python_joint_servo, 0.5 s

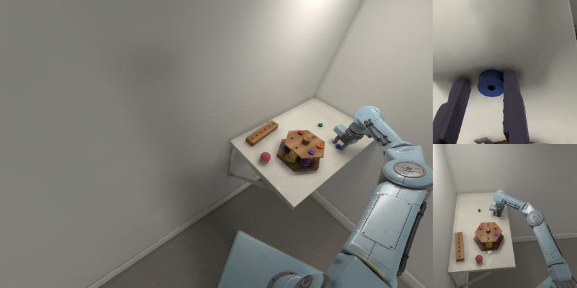R joints 28 80 66 44 144 -97 88, 756 -118 14, 0 0 -100, -72 -70 0, 35. Torso joints 522. Base. Camera 10 218 655, 59 28 -76, 43 -90 0
arm.servo_j([0.481, 1.393, 1.154, 0.773, 2.515, -1.696, 1.534])
arm.gripper.move(0.035)
torso.move(0.522)
base.move(0.000, 0.000, 0.000)

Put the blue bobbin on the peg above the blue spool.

arm.servo_j([0.481, 1.392, 1.153, 0.775, 2.515, -1.695, 1.536])
arm.gripper.move(0.001)
